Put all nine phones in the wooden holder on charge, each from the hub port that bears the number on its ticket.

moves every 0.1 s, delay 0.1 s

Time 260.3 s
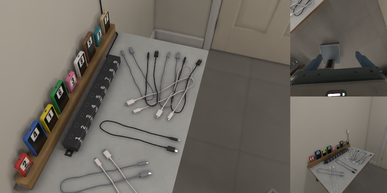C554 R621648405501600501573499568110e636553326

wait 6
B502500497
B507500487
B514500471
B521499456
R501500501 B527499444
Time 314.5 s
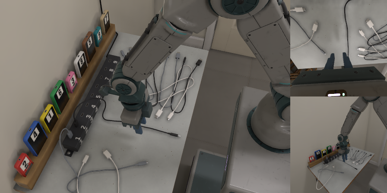C554 R498699367517598496529499596026e538568360

R526503504495500484500
R526503504495500484500
R525503504495500484500
R525502503495500483503
R525501503495500483500
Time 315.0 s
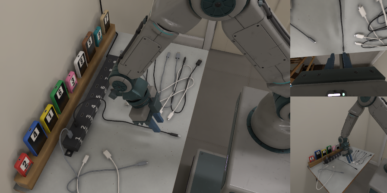C554 R512700369545588487529499596026e532573365

R524502504495500484496
R523504504495500486495
R518509503496500489500
R512513501498500492500
R506513501499500495500
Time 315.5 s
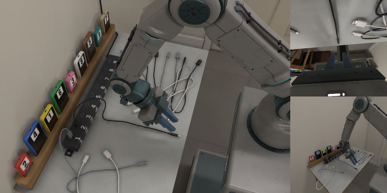C554 R523703370566573480529499596024e524581369

R503511501
R502506500
hold
R500500500
hold
hold
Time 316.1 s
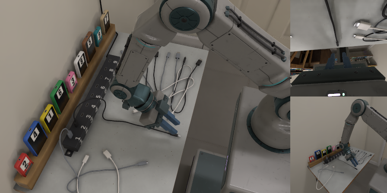C554 R525707371568570480529499596024e521586370

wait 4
R500508500500499500496
R500517499500498500494
R500520499
R500517499500499500500
R500510500
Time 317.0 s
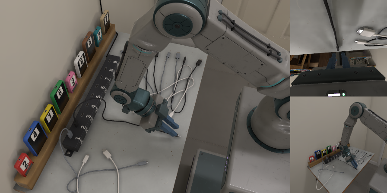C554 R525713370569570481528499596018e517590370

R500504500
hold
hold
R500501500500500500496
R500502501
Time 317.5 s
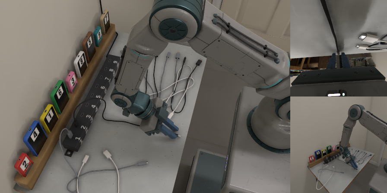C554 R525715370569570481527499596018e516592371

R500503501
R500502500
hold
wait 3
R500501500500500500486
hold
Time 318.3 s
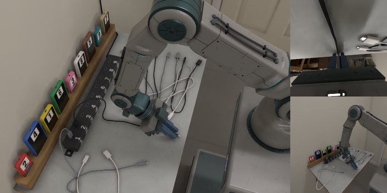C554 R525716370569570481527499596014e515593371

hold
hold
hold
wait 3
R498491500
R495481501
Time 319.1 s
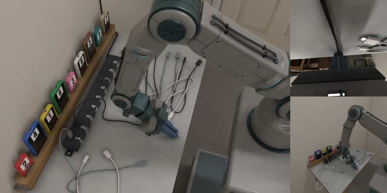C554 R525716370569570481527499596007e515593371

R491472500500500502500
R485469497501500504500
R477472492502500508500
R470478488503500511500
R467482486504500514500
